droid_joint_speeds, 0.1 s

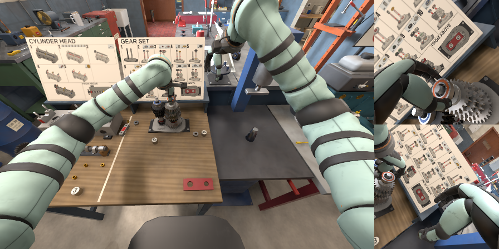R joints 82 40 -30 91 98 -120 73, 581 -103 331, 2 0 -100, 94 34 2, 59, tips 12 4 104, 17 76 106, 3 75 105. L joints 77 31 -46 84 75 -108 89, 617 61 195, 0 0 -100, -100 1 0, 36, tips 13 -15 104, 20 -64 105, 6 -64 105. Torso joints 245. Base. Head -1 41. Camera 143 -3 548, 66 -2 -75, -2 -100 0

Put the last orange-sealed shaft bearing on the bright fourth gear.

[-0.60, 0.59, 0.17, 0.93, 0.21, 0.08, 0.19, 0.29, -0.006, -0.044, 0.000, 0.000, 0.019, 0.000, 0.000, 0.000, 0.000, -0.07, -0.02, -0.04, -0.02, -0.11, 0.10, -0.04, 0.73, 0.000, 0.000, 0.000, 0.000, 0.000, 0.000, 0.000, 0.000, 0.000, 0.000, 0.000, 0.000, 0.00, 0.00, 0.00]
